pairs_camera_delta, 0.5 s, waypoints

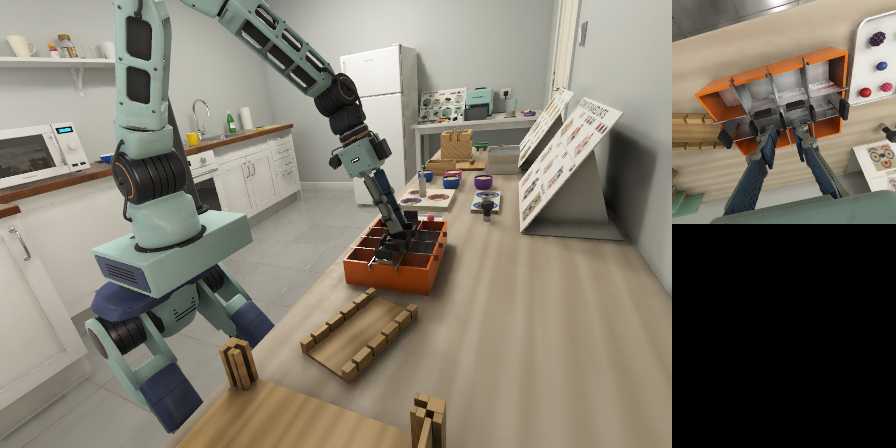R 127 -9 696, 45 87 18, 43 -39 82, 27. Base. Camera 366, -13 -92 -37

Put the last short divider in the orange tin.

position x=-57 y=-71 z=-2 rotation rx=+0.0 ry=+0.0 rz=+0.2 grip=+71 | base forward=+0 left=+0 turn_left=+0.0
